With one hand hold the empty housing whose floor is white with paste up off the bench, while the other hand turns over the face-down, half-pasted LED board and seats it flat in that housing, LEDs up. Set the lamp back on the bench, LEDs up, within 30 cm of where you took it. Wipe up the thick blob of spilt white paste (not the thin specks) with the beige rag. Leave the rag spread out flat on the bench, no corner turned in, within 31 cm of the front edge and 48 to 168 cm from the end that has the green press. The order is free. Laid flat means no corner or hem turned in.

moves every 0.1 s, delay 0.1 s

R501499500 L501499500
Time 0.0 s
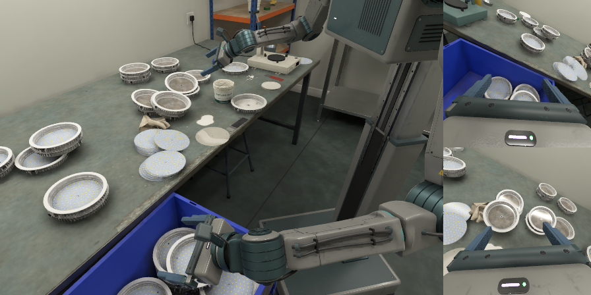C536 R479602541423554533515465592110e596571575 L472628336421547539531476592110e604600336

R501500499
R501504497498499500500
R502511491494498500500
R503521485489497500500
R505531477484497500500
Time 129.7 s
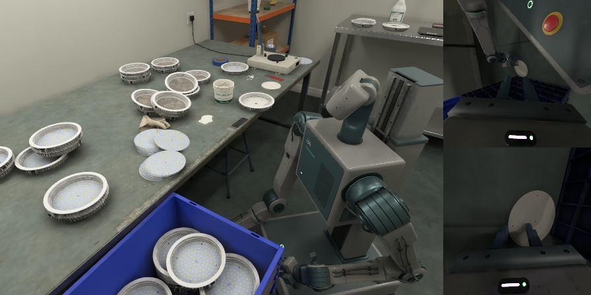C536 R482844438492594468465467412037e562747477 L551762398449571549551571451027e667735387

hold
hold
hold
hold
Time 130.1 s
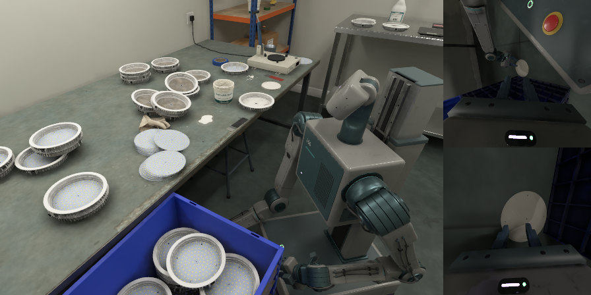C536 R482841436490591460465459416035e564748479 L551762397449571549551571451027e667735387

hold
hold
R500498501
hold
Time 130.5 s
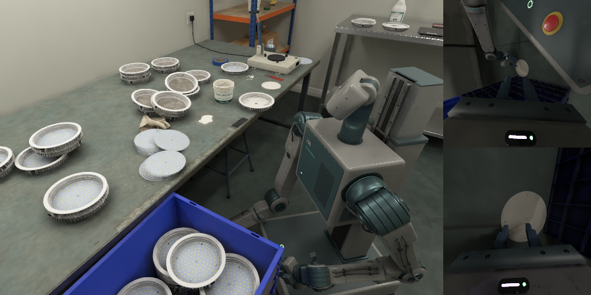C536 R482841436490591460465459416035e564748479 L551762398449571549551571451027e667735387

hold
hold
R500501501503500499500
R501504502506500499500
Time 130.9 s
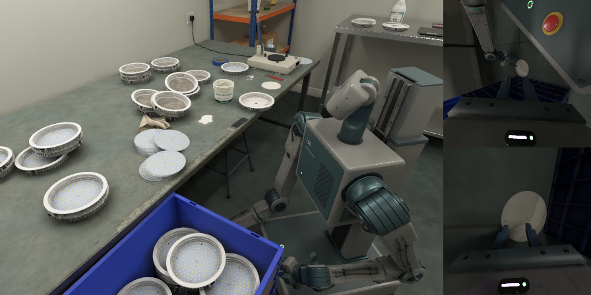C536 R482841437490591460465459416035e564748480 L551762398449571549551571451027e667735388

R502509503512500497500
R504514505517499496500
R503517506520499495500
R503517506521499495500
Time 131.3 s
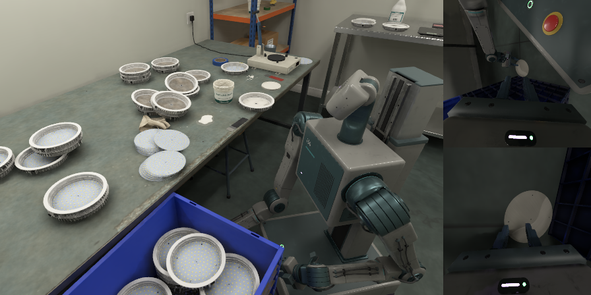C536 R482844438492595469465468412035e562747477 L551762398449571549551571451027e667735388

R502515505520499495500
R501512503518499495500
R500508500514500495500
R500505499511500496500
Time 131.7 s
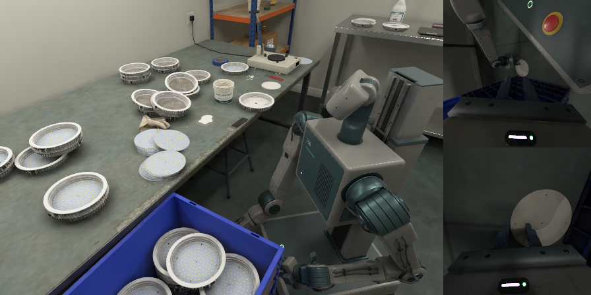C536 R483850439498600491465490407035e554743471 L551762398449571549551571451027e667735388

R499503498
R499501497504500499500
R499500496
R499500495
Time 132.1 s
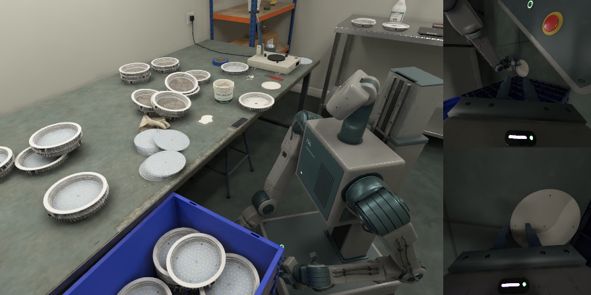C536 R483851439501600501464501407035e547739467 L551762398449571549551571451027e667735388

hold
R499501495
hold
hold
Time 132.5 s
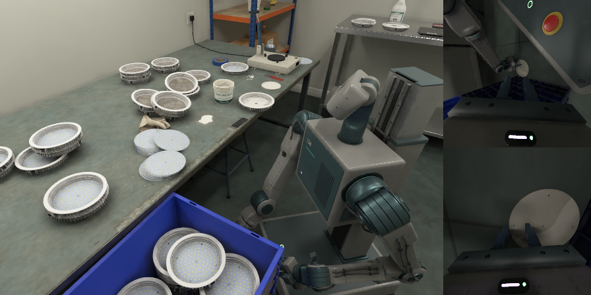C536 R483851438501600502464502407034e545738466 L551762398449571549551571451027e667735387

hold
hold
hold
R501500499498500500500
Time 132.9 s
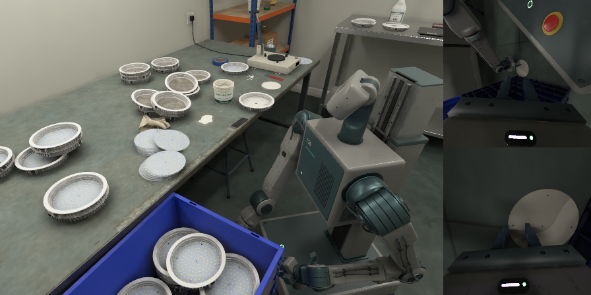C536 R482851438501600502464502407034e544737466 L551762398449571549551571451027e667735387

R501499500497500501500
R502499502495500502500
R503498503494500502500
R502498504494500502500
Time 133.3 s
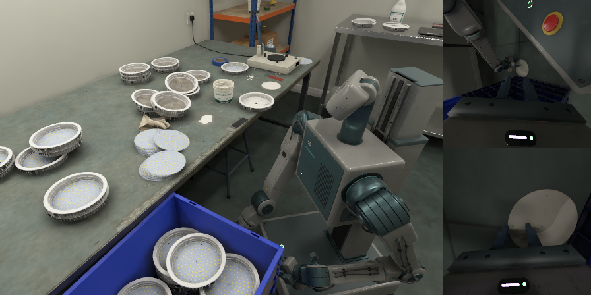C536 R482851438500600499464499407035e546739467 L551762397449571549551571451027e667735387

R501499503494500502500
R499499501
R500499499
R499499497
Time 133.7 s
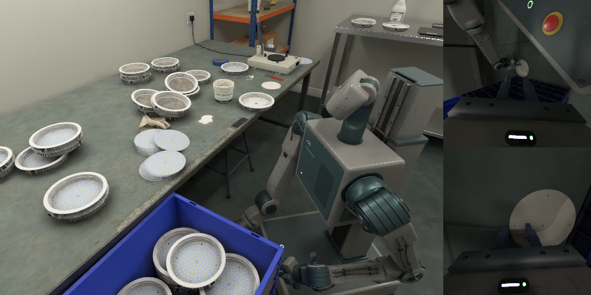C536 R483851439498600493464493407035e551742469 L551762398449571549551571451027e667735388

R499499496
hold
R499499497
R499498498
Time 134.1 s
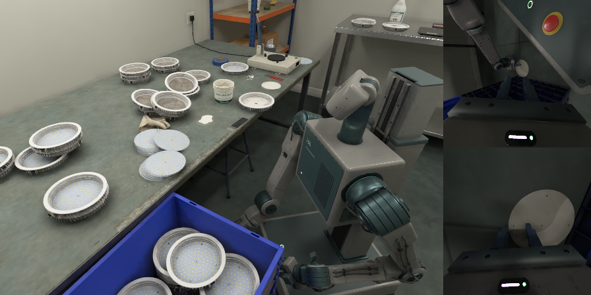C536 R483851438498600493464492407036e550741469 L551762398449571549551571451027e667735388

R499497498
R499496498501500500500
R499495498
R499495498502500499500
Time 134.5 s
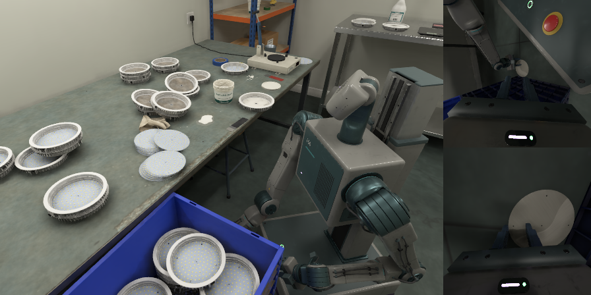C536 R483851438498600493464493407036e550741469 L551762398449571549551571451027e667735387

R499495498
hold
hold
R499497498500499500500
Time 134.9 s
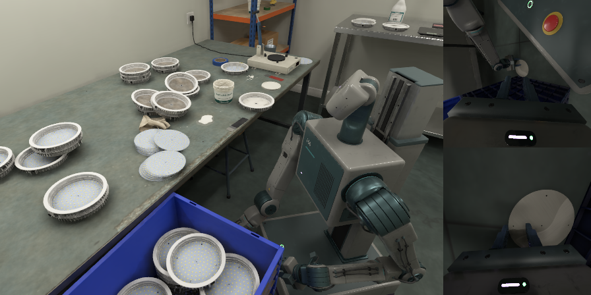C536 R483850438499600495464496407036e550741468 L551762398449571549551571451027e667735387

hold
hold
hold
R499497498499500500500
